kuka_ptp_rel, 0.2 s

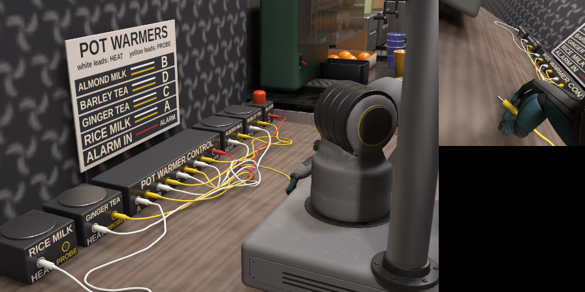R joints 130 82 65 110 -48 56 -79, 228 -265 818, -6 8 -99, 80 60 0, 12, tips 15 22 90, 14 57 92, 5 36 62. Torso joints 594. Base. Camera -145 816 1358, 46 -82 -33, -88 -48 -2

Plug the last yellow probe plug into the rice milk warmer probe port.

GRIP(5.2)
SET_thumb({thumb_x 0.1, thumb_y 5.0, thumb_z 0.0})
SET_index({index_x 1.0, index_y -5.0, index_z 0.1})
